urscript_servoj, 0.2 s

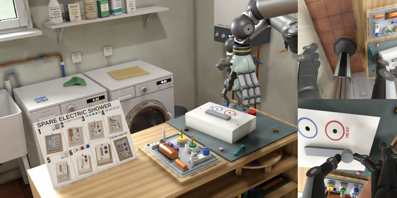R joints 64 111 -87 130 -68 -6 -17, 239 -501 166, 0 1 -100, -57 82 1, 24, tips 0 -22 144, 23 78 145, 0 20 146, -23 78 145. L joints 138 3 -117 94 -63 46 -89, 484 -28 438, 0 0 -100, 0 -100 0, 126, tips 0 76 145, 23 -74 147, 0 -74 147, -23 -74 147. Torso joints 910. Base. Camera 1089 958 903, -24 -89 -38, -95 29 -6
servoj([1.1223, 1.9316, -1.5223, 2.2648, -1.1784, -0.1073, -0.2973]) # right
rq_move(206) # right
set_thumb([0.000, -0.022, 0.144]) # right
set_index([0.023, 0.078, 0.145]) # right
set_middle([0.000, 0.020, 0.146]) # right
set_ring([-0.023, 0.078, 0.145]) # right
servoj([2.4047, 0.0536, -2.0382, 1.6426, -1.0937, 0.8015, -1.5558]) # left
rq_move(0) # left
set_thumb([0.000, 0.076, 0.145]) # left
set_index([0.023, -0.074, 0.147]) # left
set_middle([0.000, -0.074, 0.147]) # left
set_ring([-0.023, -0.074, 0.147]) # left
set_torso([0.910])
set_base([0.000, 0.000, 0.0000])

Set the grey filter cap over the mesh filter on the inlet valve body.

servoj([1.1090, 1.8414, -1.4936, 2.3144, -1.2096, -0.1488, -0.2193]) # right
rq_move(235) # right
set_thumb([0.000, -0.011, 0.140]) # right
set_index([0.023, 0.079, 0.145]) # right
set_middle([0.000, 0.002, 0.140]) # right
set_ring([-0.023, 0.077, 0.145]) # right
servoj([2.4051, 0.0534, -2.0370, 1.6433, -1.0938, 0.8014, -1.5546]) # left
set_base([0.000, 0.000, -0.0002])
